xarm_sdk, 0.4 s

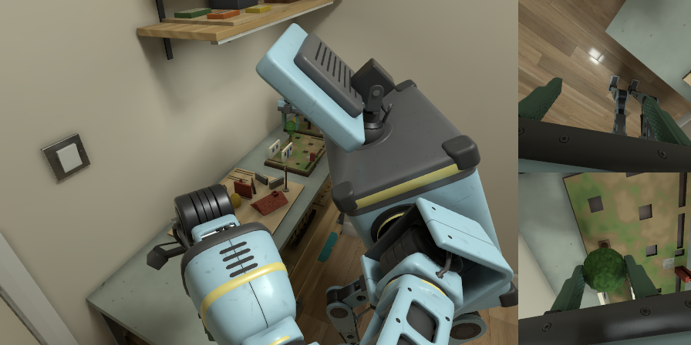R 289 -677 121, 0 0 -100, -91 42 0, 52. L 408 301 244, -1 0 -100, 0 -100 0, 110. Base. Camera 290 624 741, 10 -82 -56, -100 -9 -4
right.set_servo_cartesian([289.4, -676.7, 121.0, -180.0, -0.2, -114.8])
right.set_gripper_position(403)
left.set_servo_cartesian([408.0, 301.2, 244.3, -179.8, 0.4, 0.1])
left.set_gripper_position(850)
base.move(0.0, 0.0, 0.0)

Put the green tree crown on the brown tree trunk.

right.set_servo_cartesian([289.7, -676.9, 110.9, -179.9, -0.2, -114.8])
right.set_gripper_position(294)
base.move(-0.1, 0.1, 0.0)
